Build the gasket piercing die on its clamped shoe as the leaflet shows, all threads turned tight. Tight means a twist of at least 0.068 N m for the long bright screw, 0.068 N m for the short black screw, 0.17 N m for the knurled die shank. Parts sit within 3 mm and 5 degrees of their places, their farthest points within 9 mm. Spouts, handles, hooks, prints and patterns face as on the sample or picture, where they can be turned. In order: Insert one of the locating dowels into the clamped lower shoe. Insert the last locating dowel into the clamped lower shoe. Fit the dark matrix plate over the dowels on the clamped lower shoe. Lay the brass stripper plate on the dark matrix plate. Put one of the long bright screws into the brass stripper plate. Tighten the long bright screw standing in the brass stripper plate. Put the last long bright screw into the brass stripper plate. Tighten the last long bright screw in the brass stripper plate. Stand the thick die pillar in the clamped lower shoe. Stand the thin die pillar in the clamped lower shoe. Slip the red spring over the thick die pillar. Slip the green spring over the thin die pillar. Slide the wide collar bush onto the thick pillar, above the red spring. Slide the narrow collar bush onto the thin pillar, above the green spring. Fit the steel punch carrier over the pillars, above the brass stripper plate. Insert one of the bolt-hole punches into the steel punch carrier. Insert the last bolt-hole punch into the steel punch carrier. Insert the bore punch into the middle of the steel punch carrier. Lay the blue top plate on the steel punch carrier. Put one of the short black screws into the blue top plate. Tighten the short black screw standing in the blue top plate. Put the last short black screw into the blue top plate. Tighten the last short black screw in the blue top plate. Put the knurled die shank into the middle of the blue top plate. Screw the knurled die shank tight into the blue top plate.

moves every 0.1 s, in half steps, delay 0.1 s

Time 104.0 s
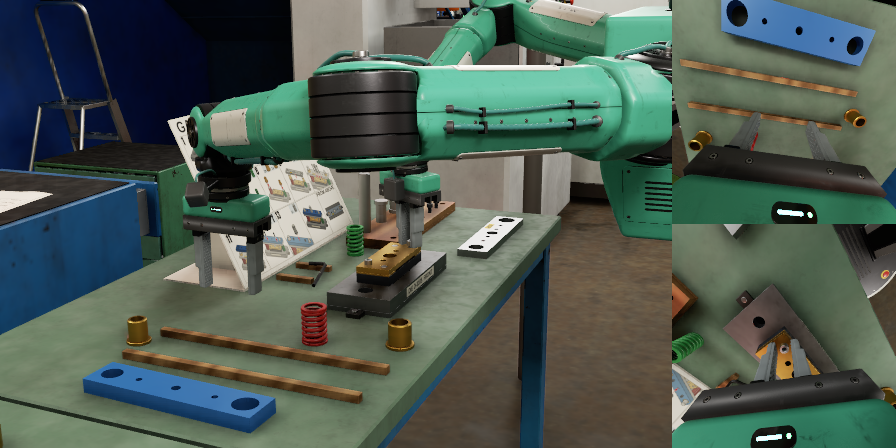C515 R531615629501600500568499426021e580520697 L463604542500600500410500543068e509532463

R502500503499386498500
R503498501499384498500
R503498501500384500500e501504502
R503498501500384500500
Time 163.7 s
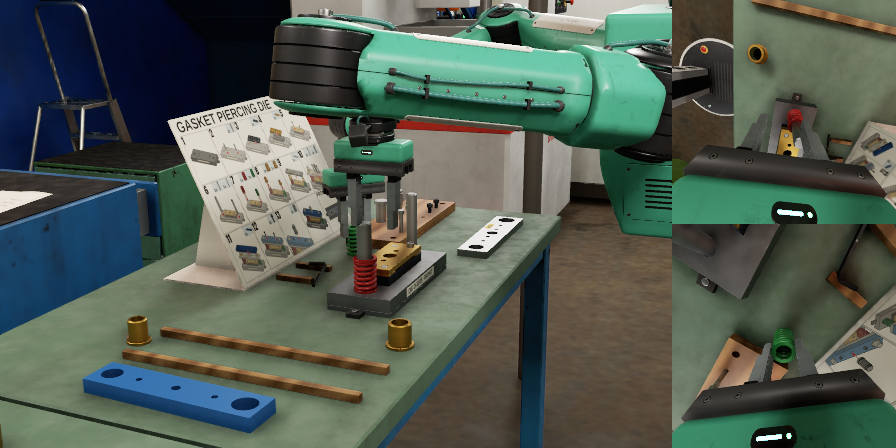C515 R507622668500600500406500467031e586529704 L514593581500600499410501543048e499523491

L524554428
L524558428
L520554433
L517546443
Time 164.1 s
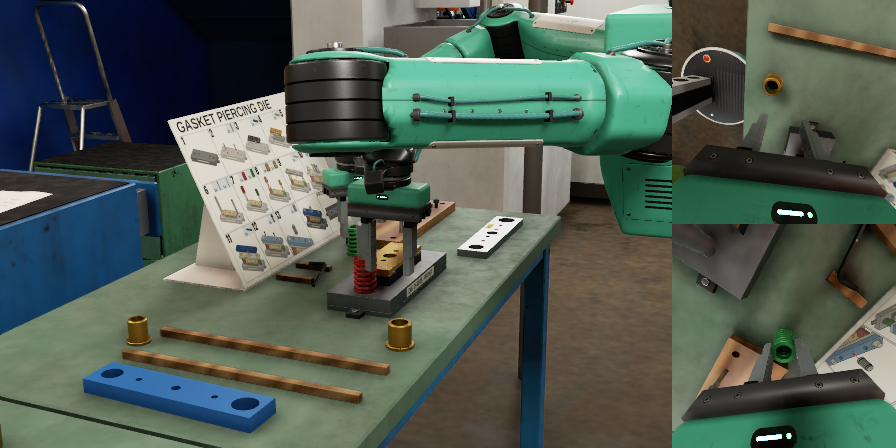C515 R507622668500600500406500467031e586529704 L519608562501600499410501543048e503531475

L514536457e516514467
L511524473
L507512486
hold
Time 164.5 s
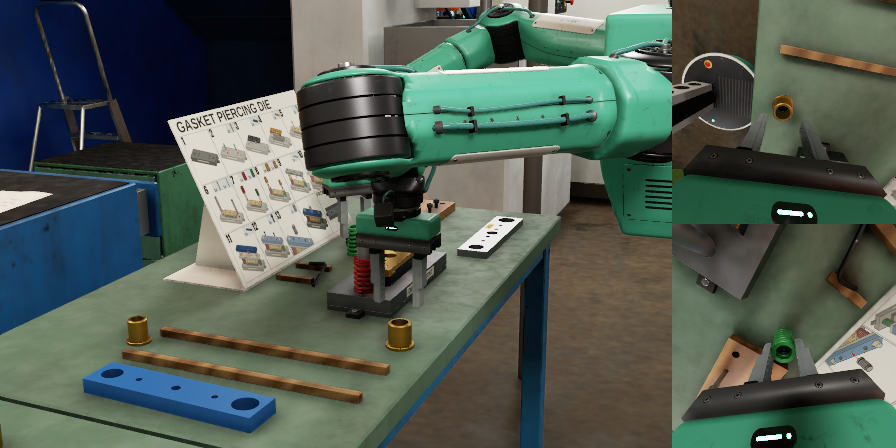C515 R507622668500600500406500467031e586529704 L522615554501600499410501543048e507535466

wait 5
R502496499
hold
hold
R503486501
R504470499
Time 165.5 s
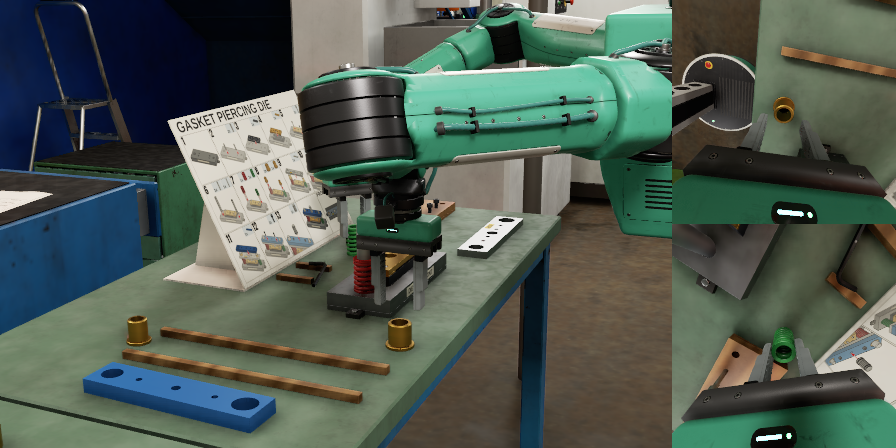C515 R507622668500600500406500467031e585529704 L522615553501600499410501543048e507535466

R510444491
R521420481
R532410469
R541410460e521448503
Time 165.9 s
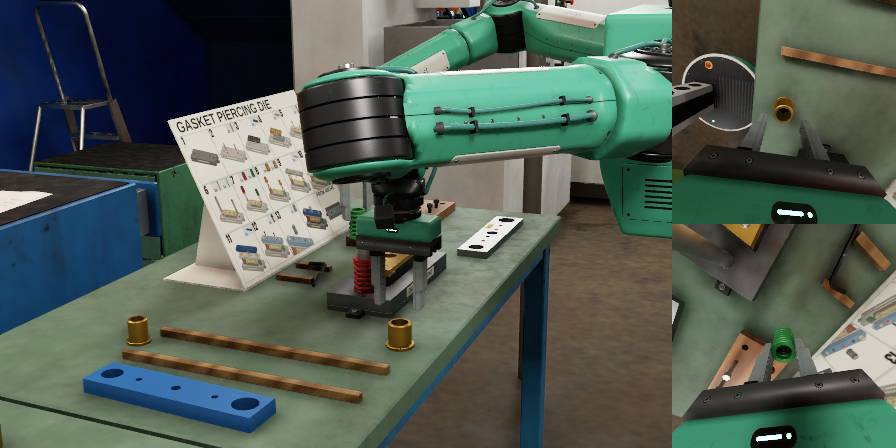C515 R509610666500600500406500467031e588523705 L522615554501600499410501543048e507535466

R546414457e519448499
R550420452e518454498
R554426447e518458498
R556434443e517462496
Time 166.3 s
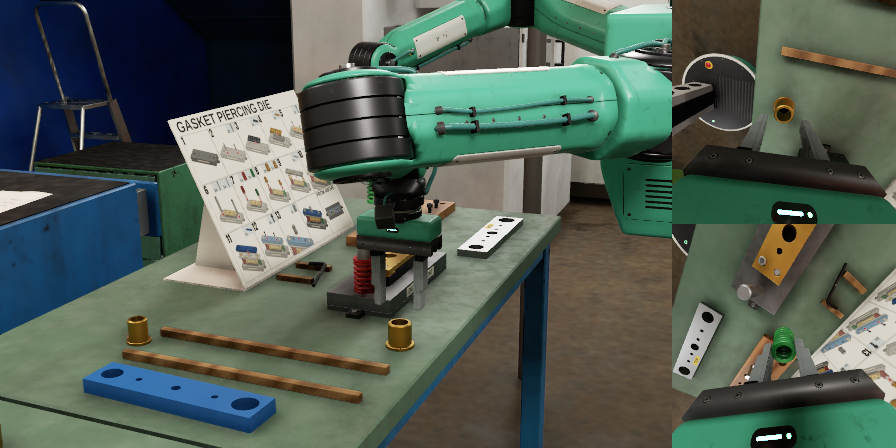C515 R518591656500600500406500467031e594511706 L522615553501600499410501543048e507535466

R556456443e511470495
R554480447e504482495
R537500465e498494497
R521510481
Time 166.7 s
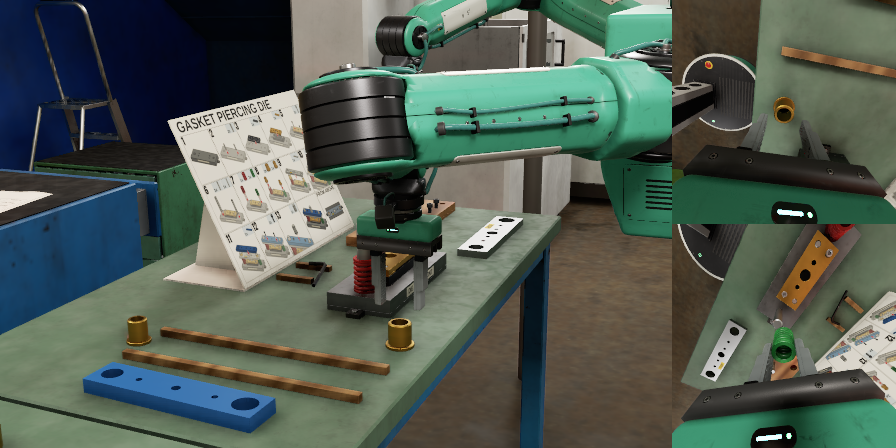C515 R530581644500600500406500467031e597504705 L522615553501600499410501543048e507535466

R509510492
hold
R503498501
hold
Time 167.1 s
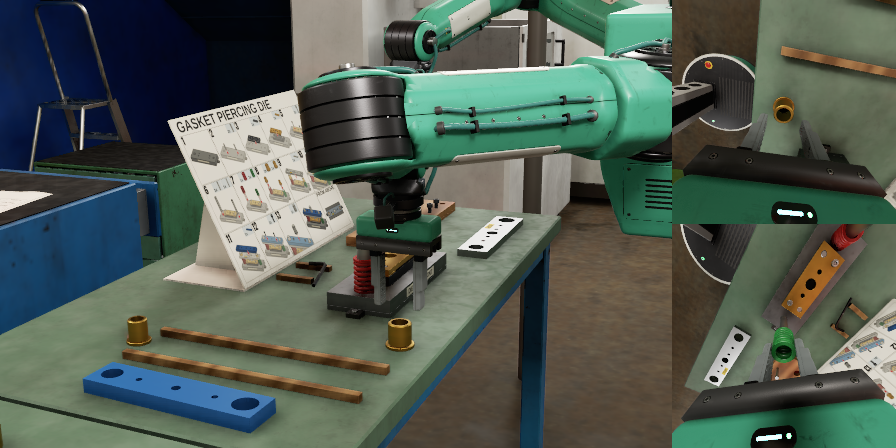C515 R532583641500600499406500467031e597504705 L522615553501600499410501543048e507535466

R503498501
R501506502
R501516502
R503526501
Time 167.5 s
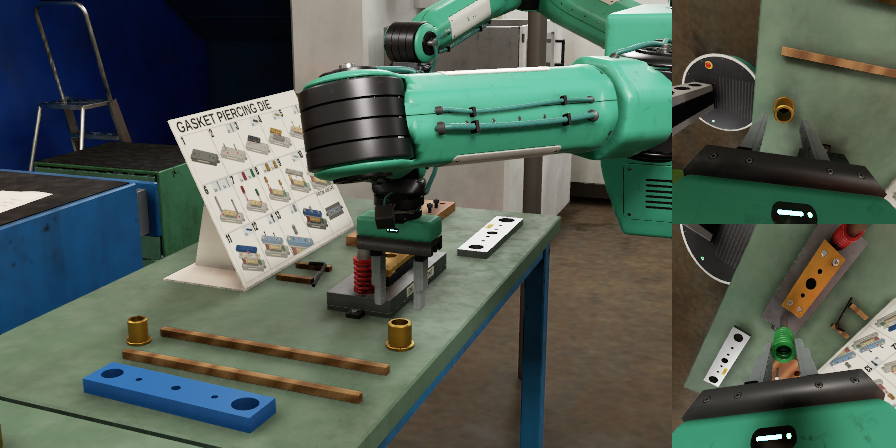C515 R532585641500600499406500467031e597504705 L522615553501600499410501543048e507535466

R504534502
R504546502
R503554501
R502558499
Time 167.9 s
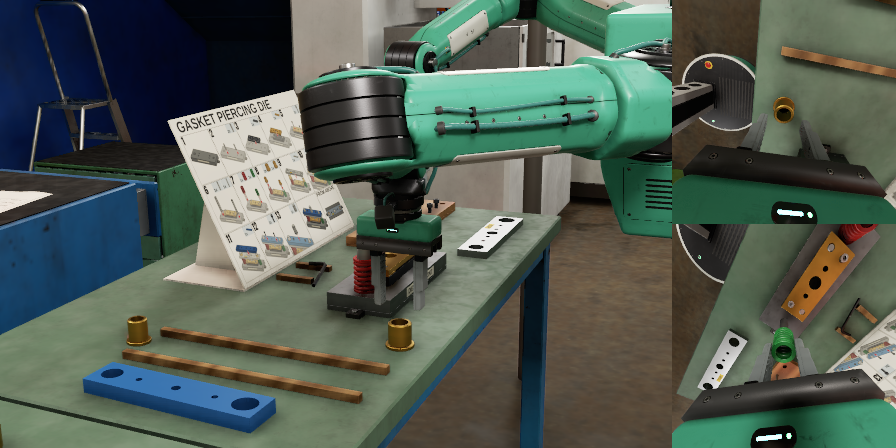C515 R532594642500600499406500467031e595508706 L522615553501600499410501543048e507535466

R502558499
R503560501e483526497
R503556501
R503542501
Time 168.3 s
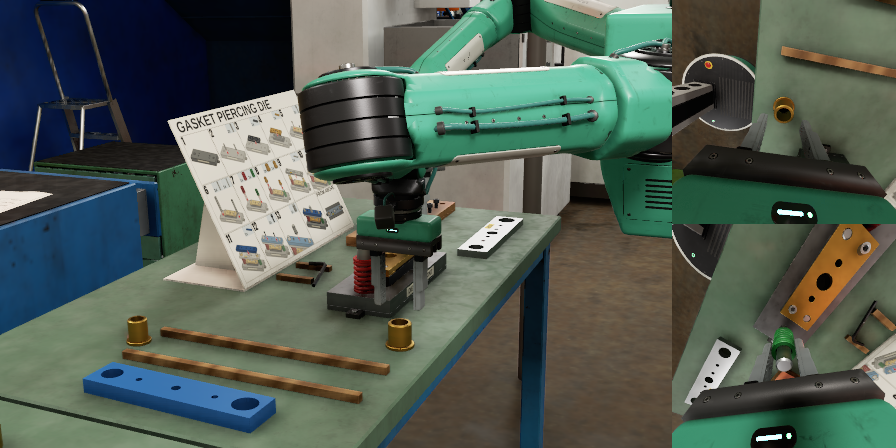C515 R532608642500600500406500467031e591515705 L522615553501600499410501543048e507535466

R503528501
R503518501
R503512501
hold
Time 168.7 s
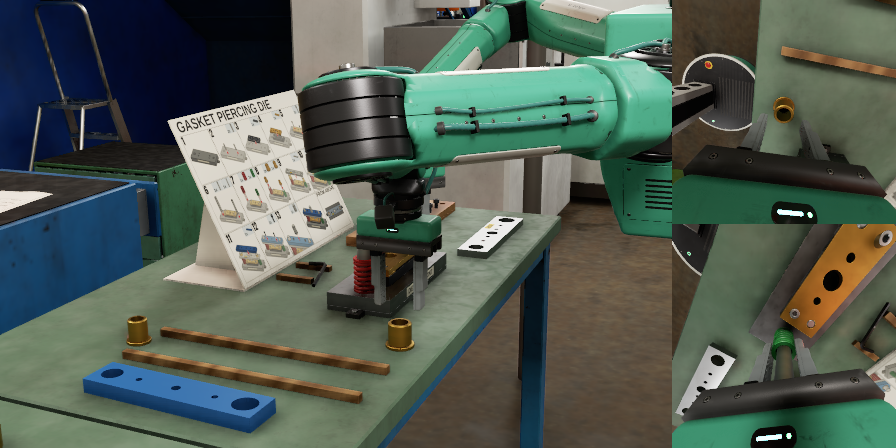C515 R533614642500600500406500467031e589519705 L522615553501600499410501543048e507535466

hold
hold
R503498501
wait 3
R502498499500500500513
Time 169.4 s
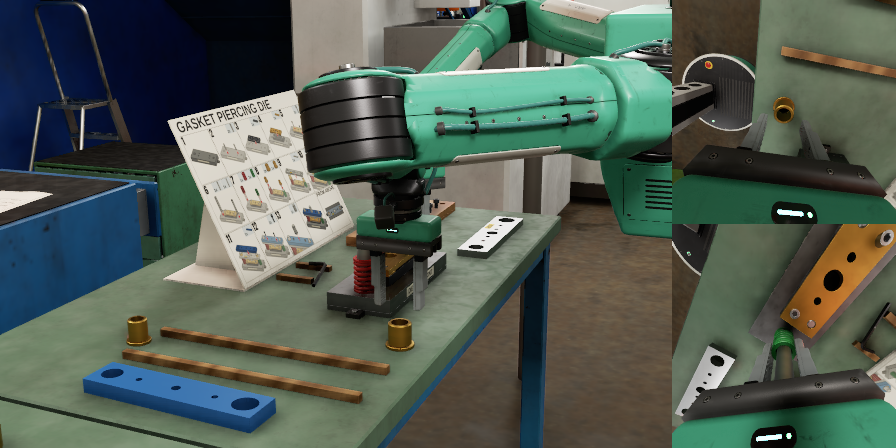C515 R533614642500600499406500467031e589519705 L522615553501600499410501543048e507535466

hold
hold
hold
R503496501 L503506501
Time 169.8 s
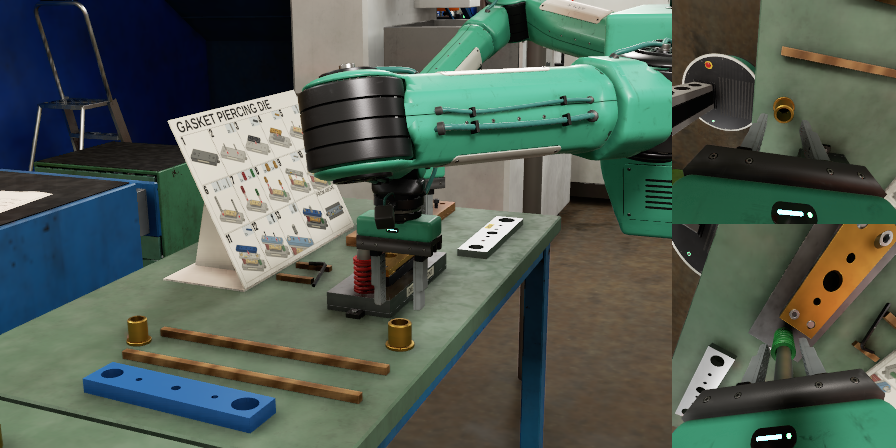C515 R532614641500600499406500467044e589519705 L522615553501600499410501543048e507535466

R503486501 L502520499
R503468501 L502534499
R503450501 L502540499
R503436501 L502536499
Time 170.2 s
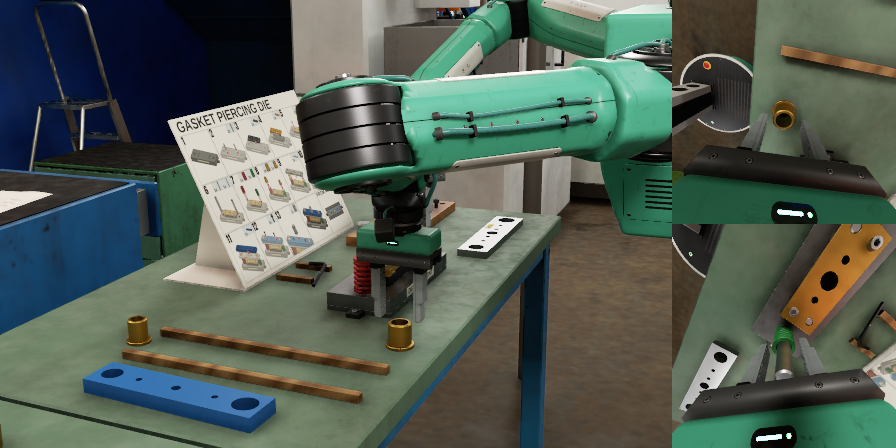C515 R532611641500600499406500467044e590518705 L522620553501600499410501543048e507538466

R502426499 L502526499
R508420504 L503514501500500500460
R521416520e538460510 L504504502500500500460
R534426540 L504500502500500500460
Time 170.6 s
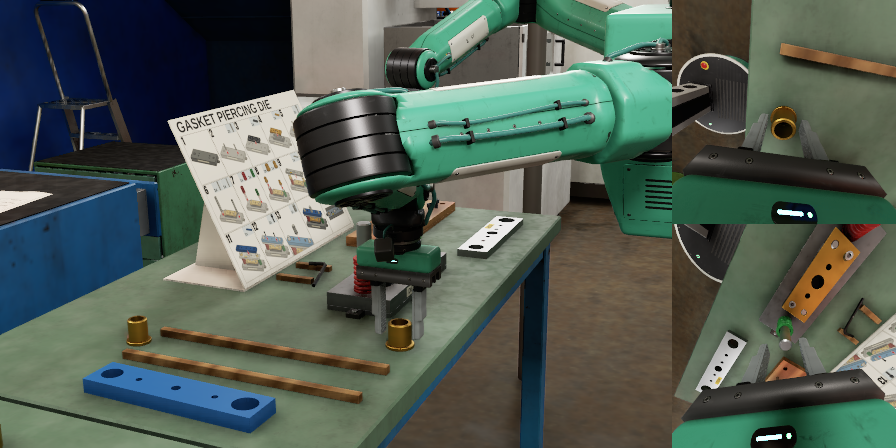C515 R533595642500600499406500467044e595510706 L522626553501600499410501543047e506541467

R552452559 L503498501500500500490
R564482573 L503498501500500500490
R566504581 L501498502500500500490
R565516579e593522541
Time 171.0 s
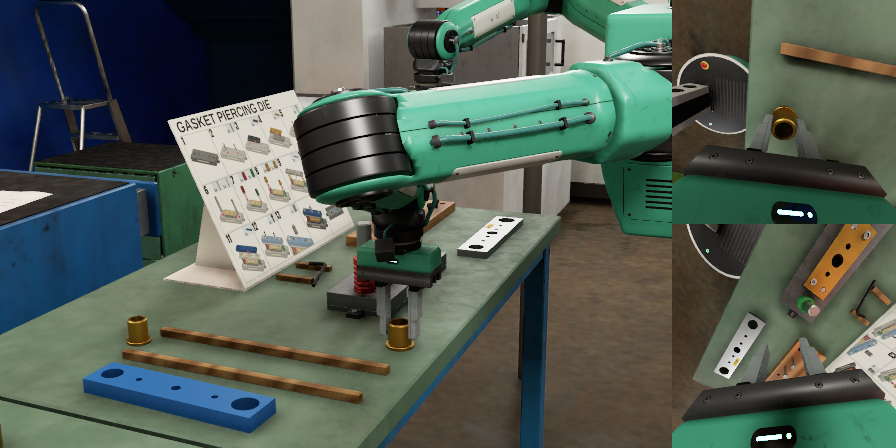C515 R545584656500600499406500467044e612507714 L522626553501600499410501543033e506541467

R566524576e590526533
R565528575e591534531
R565532575e592540525
R564536573e590542519
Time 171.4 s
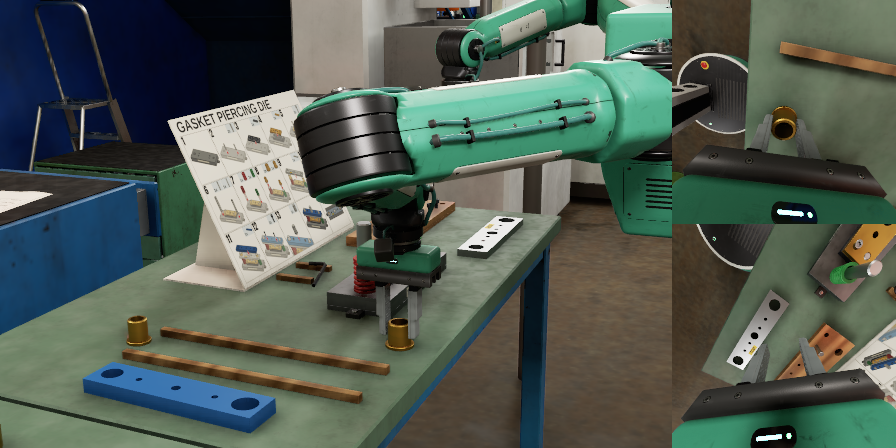C515 R559590674500600499406500467044e634513722 L522626553501600499410501543033e506541467

R561538572e585544512
R557538567e579542507
R552536559e575548505
R542528549e558544500
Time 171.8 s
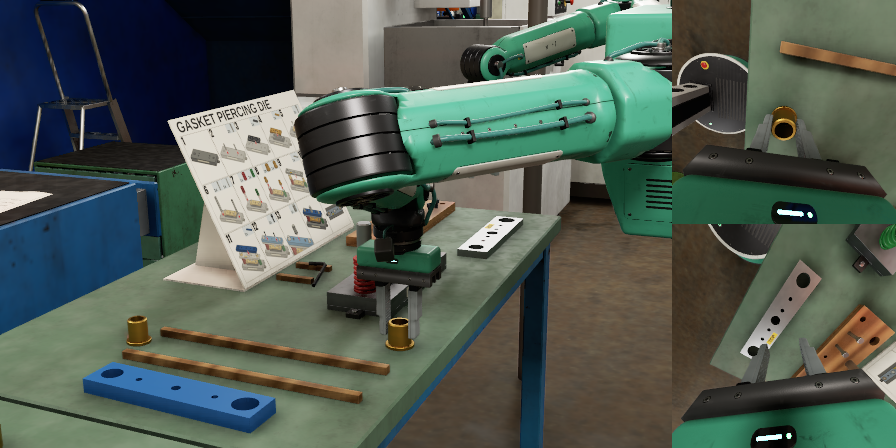C515 R573599690500600499406500467044e655523726 L522626553501600499410501543033e506541467

R527520533e539530500
R514510517e516510499
Re503502501
hold
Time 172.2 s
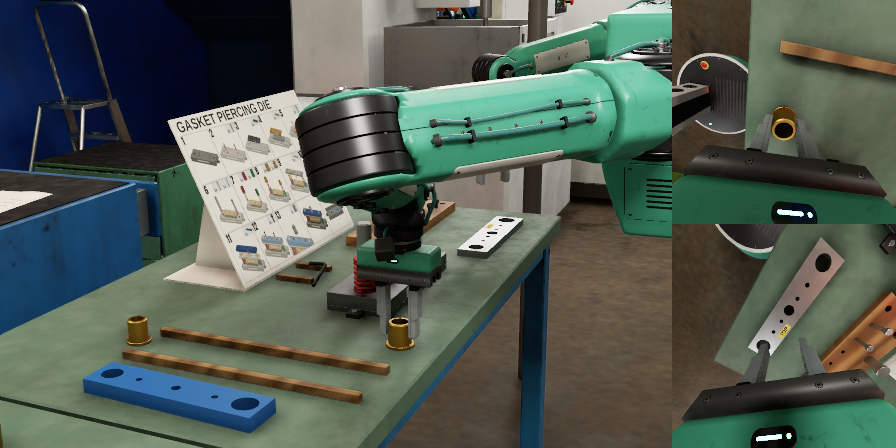C515 R578603696500600499406500467044e665530725 L522626553501600499410501543033e506541468

hold
hold
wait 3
R501498497
hold
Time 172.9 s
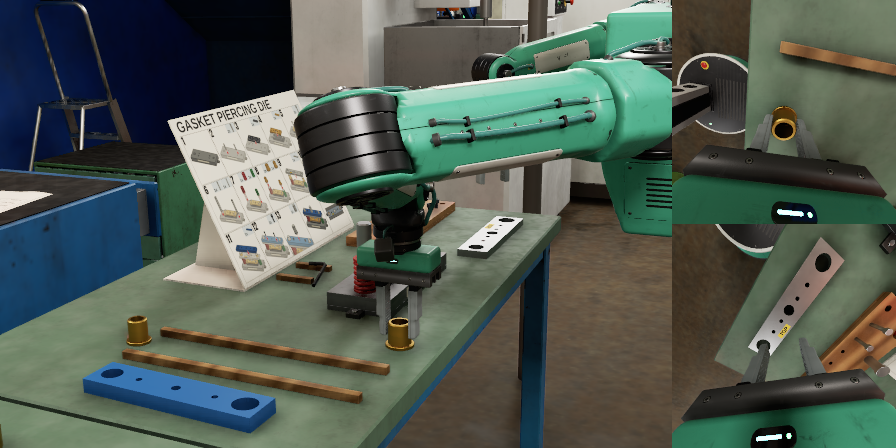C515 R578603696501600499406500467044e665530725 L522626553501600499410501543033e506541468

hold
L502486499
L502470499
L500448507
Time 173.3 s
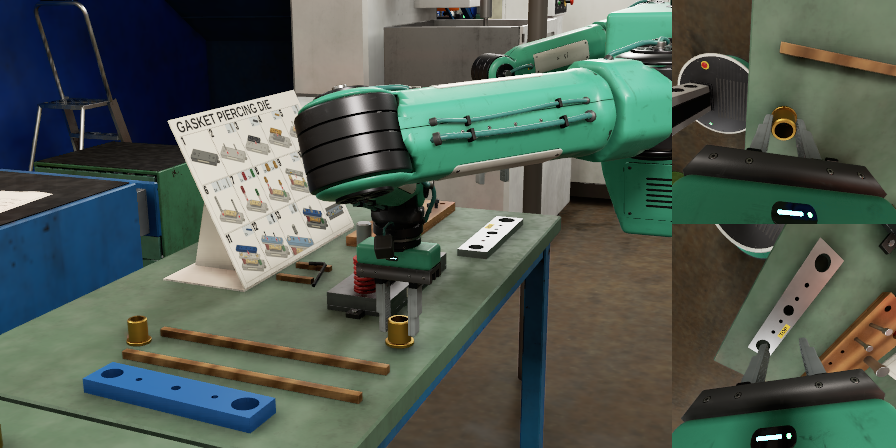C515 R578603696501600499406500467044e664530725 L522625553501600499410501543033e506540467

L498426518501504502500e496462508
L494416531500506500500e490456524
L489416541500508500500e486460533
L485420549500510500500e484460547
